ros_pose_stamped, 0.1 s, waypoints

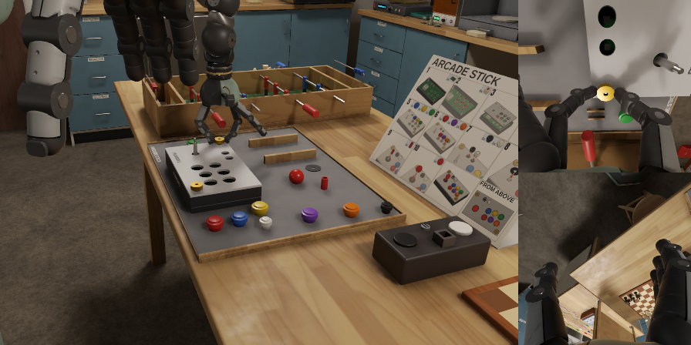R 493 -265 417, 0 0 -100, 0 100 0, 126, tips 0 -75 145, 23 74 147, 0 74 147, -23 74 147. L 318 492 76, 0 -1 -100, -88 -48 0, 21, tips 0 22 145, 23 -102 129, 0 -17 147, -23 -102 129. Base. Camera 655 -545 507, -20 88 -44, 97 23 2
right_pose: {position: {x: 0.4928, y: -0.2648, z: 0.4173}, orientation: {x: 0.000, y: -1.000, z: 0.000, w: 0.001}}
right_gripper: {position: 0.1261}
right_thumb: {thumb_x: 0.0000, thumb_y: -0.0753, thumb_z: 0.1451}
right_index: {index_x: 0.0230, index_y: 0.0736, index_z: 0.1467}
right_middle: {middle_x: 0.0000, middle_y: 0.0736, middle_z: 0.1467}
right_ring: {ring_x: -0.0230, ring_y: 0.0736, ring_z: 0.1467}
left_pose: {position: {x: 0.3185, y: 0.4916, z: 0.0760}, orientation: {x: 0.861, y: -0.508, z: 0.003, w: 0.003}}
left_gripper: {position: 0.0212}
left_thumb: {thumb_x: 0.0000, thumb_y: 0.0216, thumb_z: 0.1450}
left_index: {index_x: 0.0230, index_y: -0.1023, index_z: 0.1289}
left_middle: {middle_x: 0.0000, middle_y: -0.0173, middle_z: 0.1469}
left_ring: {ring_x: -0.0230, ring_y: -0.1021, ring_z: 0.1291}
base: {forward: 0.0000, left: 0.0000, turn_left: 0.000}

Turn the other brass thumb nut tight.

right_pose: {position: {x: 0.4929, y: -0.2655, z: 0.4173}, orientation: {x: 0.000, y: -1.000, z: 0.000, w: 0.000}}
left_pose: {position: {x: 0.3186, y: 0.4915, z: 0.0765}, orientation: {x: 0.706, y: -0.709, z: 0.001, w: 0.001}}
left_gripper: {position: 0.0036}
left_thumb: {thumb_x: 0.0000, thumb_y: 0.0060, thumb_z: 0.1395}
left_index: {index_x: 0.0230, index_y: -0.0973, index_z: 0.1330}
left_middle: {middle_x: 0.0000, middle_y: 0.0023, middle_z: 0.1379}
left_ring: {ring_x: -0.0230, ring_y: -0.0970, ring_z: 0.1337}
base: {forward: 0.0000, left: -0.0001, turn_left: 0.000}
